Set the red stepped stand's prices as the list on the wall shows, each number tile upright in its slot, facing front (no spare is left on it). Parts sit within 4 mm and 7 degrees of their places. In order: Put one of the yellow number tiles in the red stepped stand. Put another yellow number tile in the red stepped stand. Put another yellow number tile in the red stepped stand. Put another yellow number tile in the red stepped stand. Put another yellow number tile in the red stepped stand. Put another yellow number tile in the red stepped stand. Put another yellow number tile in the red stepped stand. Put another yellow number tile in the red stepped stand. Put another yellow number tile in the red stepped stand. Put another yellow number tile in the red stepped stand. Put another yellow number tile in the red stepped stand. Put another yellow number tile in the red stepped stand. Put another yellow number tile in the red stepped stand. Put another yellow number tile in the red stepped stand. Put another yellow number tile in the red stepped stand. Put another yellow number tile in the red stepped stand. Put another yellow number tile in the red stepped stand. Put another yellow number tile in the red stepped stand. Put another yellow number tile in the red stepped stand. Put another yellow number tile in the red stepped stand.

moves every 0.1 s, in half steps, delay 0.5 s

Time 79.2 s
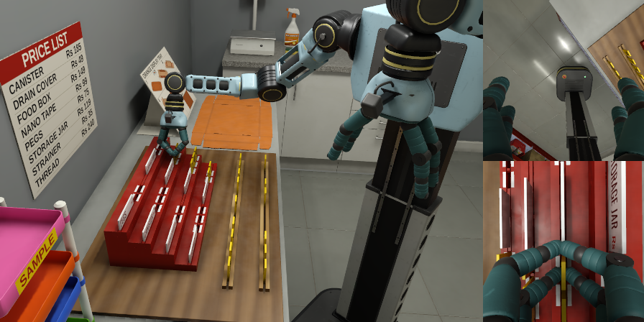C531 R450657523498592461400500505000t519493627i519503624m481507630r481493630e528605548 L552570368500600500427500568112t519566631i519434631m481434631r481566631e628527379

R522396506t500503500i500498501
R553410517t500503500i500497501m500499500
R585444530i500497500e565510544
R610484537t500502500e594518551
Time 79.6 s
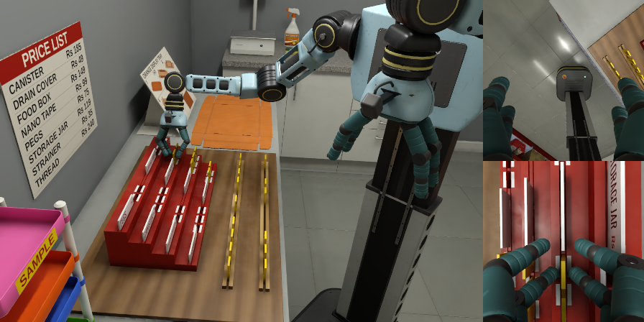C531 R450656523498592461400500505027t519477631i519521630m481515631r481485631e528605549 L552570368500600500427500568112t519566631i519434631m481434631r481566631e627527379

R623512541i500498500
R627530544t500501500
R629536543t500501500
R627538544i500499500
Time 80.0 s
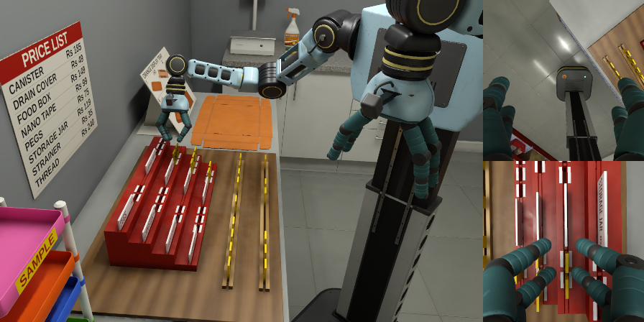C531 R453642524497592461400500506024t519480631i519520631m481517631r481483631e530604552 L552570368500600500427500568112t519566631i519434631m481434631r481566631e628527378

R629538543t500501500
R627538544t500501500i500499500
R629538543
R629538543
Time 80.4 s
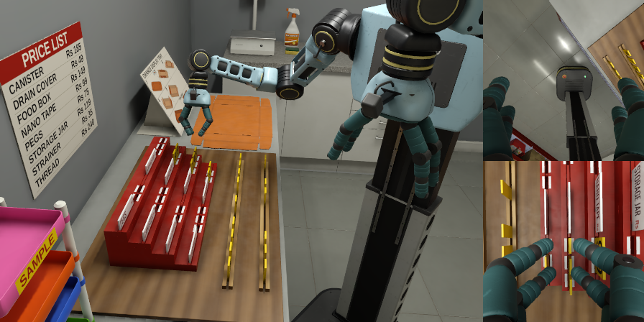C531 R471641530497592461400499506020t519482631i519518631m481516631r481484631e547608559 L552570368500600500427500568112t519566631i519434631m481434631r481566631e627527379

R629540543
R627540544e617476467
R621544541e607476457
R609556536e589480455
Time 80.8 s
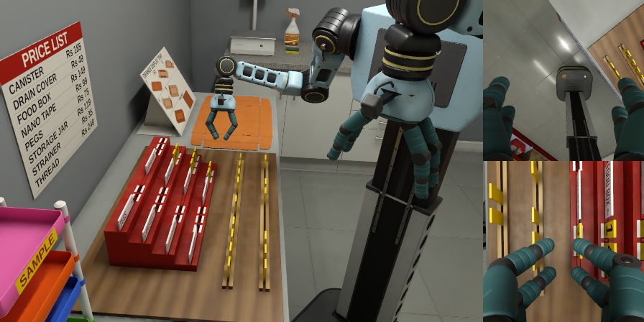C531 R491648537497592461400499506018t519483631i519517631m481516631r481484631e568610560 L552570368500600500427500568112t519566631i519434631m481434631r481566631e627527379

R589568528
R558570518
R531562510
R512540505
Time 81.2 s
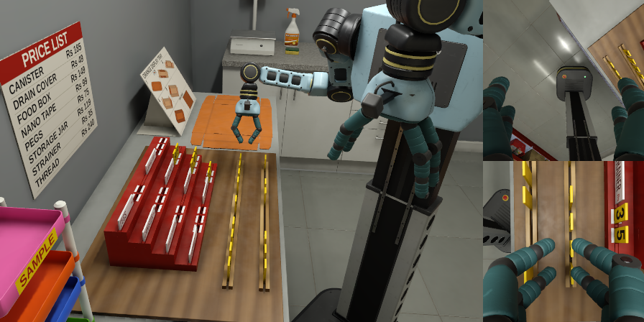C531 R512654544497592461400499505017t519483631i519517631m481516631r481484631e589607556 L552570368500600500427500568112t519566631i519434631m481434631r481566631e627527379

R504520503
hold
hold
hold
